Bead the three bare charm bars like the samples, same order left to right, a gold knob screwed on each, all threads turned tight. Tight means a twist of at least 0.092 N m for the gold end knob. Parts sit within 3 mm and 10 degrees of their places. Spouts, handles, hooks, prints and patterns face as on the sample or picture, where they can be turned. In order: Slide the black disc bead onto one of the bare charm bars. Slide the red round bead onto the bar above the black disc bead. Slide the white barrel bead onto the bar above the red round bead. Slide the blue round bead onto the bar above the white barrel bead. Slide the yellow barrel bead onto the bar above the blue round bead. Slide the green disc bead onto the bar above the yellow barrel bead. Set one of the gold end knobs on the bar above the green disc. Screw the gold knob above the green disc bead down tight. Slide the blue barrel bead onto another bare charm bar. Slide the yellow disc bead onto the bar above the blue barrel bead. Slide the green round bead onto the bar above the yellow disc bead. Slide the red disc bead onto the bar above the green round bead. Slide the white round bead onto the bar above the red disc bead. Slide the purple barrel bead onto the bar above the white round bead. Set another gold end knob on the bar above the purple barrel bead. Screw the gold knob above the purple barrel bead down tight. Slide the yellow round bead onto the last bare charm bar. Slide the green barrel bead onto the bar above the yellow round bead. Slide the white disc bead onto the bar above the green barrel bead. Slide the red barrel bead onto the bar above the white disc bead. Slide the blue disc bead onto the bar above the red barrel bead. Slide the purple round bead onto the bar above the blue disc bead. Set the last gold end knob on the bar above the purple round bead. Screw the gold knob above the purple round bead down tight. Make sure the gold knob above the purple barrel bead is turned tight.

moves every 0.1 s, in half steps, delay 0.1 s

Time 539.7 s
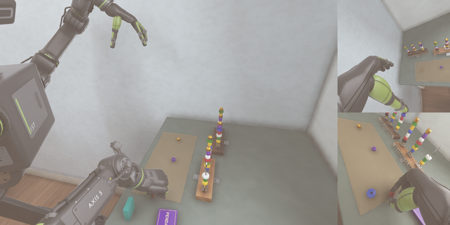C527 R485633362492598516592501540003t515534624i516560626m506544574r490540566l478539560e441573273 L464528441500600500403500477096t515512623i521394624m504394625r487393622l472396602e397508493

Rt500502499i500497499m500500498r500500498l501500498
Rt500505499i501495499m500500497r500500497
Rm500500497l501500497
Rm500500497r500501498
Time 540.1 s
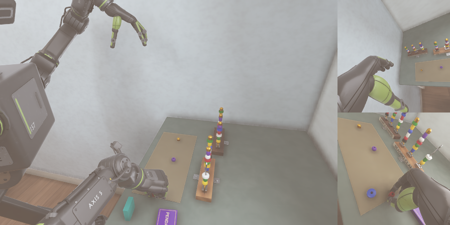C527 R484633362492598516592501540002t515535625i516559626m507544571r490540563l479539557e441573273 L464528441500600500403500477096t515512623i521394624m504394625r487393622l472396602e397508493

R497494499r500501498l500501498
R502470499
R509444501
R522422502
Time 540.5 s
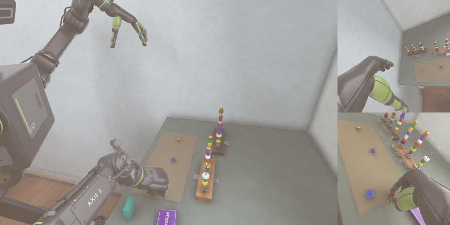C527 R485627362492598516592501540002t515535625i516559626m507544570r490541562l479540556e441571272 L464528441500600500403500477096t515512623i521394624m504394625r487393622l472396602e397508493

R539414502
R555416503e522468513
R563422504e526470518
R572428503e531472527
